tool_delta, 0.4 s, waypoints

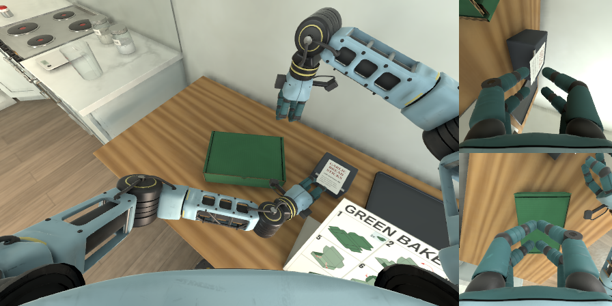R 163 384 391, -3 100 1, -11 0 -99, 0, tips 18 -4 131, 19 9 131, -19 7 129, -19 -9 130. L 268 540 228, 79 33 51, 22 -94 26, 18, tips 19 17 131, 19 -17 131, -19 -17 131, -19 17 131. Base. Head 0 56. Camera 643, 0 83 56, 100 0 0

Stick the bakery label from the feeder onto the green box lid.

R500500500t500502499i500495498m500499499r500500499 L501492513501501501499t500500500i500499500m500500500r500500500 B500500500
